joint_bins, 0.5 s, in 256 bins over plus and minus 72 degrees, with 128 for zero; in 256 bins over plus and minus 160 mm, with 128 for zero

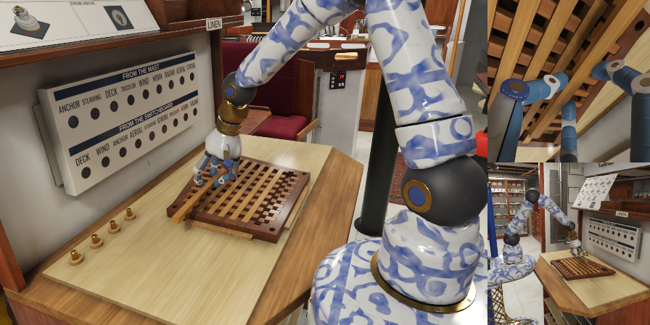R joints 43 25 28 113 -13 27 -10, 528 -146 78, 31 -1 -95, 95 2 31, 35, tips 0 -9 145, 29 18 146, -29 17 147. Torso joints 549. Base. Camera 153 517 487, 36 -83 -43, -92 -39 -2

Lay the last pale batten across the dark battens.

168 117 144 149 138 124 97 36 128 128 128 128 128 128 128 128 128 128 128 128 128
